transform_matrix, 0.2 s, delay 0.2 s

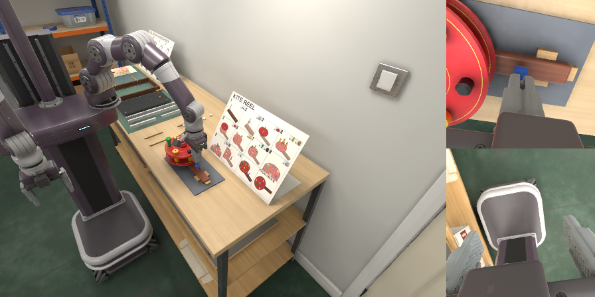R 334 -104 100, 0 0 -100, 0 -100 0, 94. L 459 397 87, 0 0 -100, 100 -1 0, 4. Base. Camera 1119 36 755, -62 46 -64, 60 80 0
right matrix: 1.000 0.000 -0.002 0.334 0.000 -1.000 -0.002 -0.104 -0.002 0.002 -1.000 0.100; gripper: 0.094
left matrix: 0.010 1.000 0.001 0.459 1.000 -0.010 -0.002 0.397 -0.002 0.001 -1.000 0.087; gripper: 0.004
base: 0.000 0.000 0.000

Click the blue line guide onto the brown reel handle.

left matrix: 0.011 1.000 0.003 0.458 1.000 -0.011 -0.002 0.395 -0.002 0.003 -1.000 0.073; gripper: 0.000
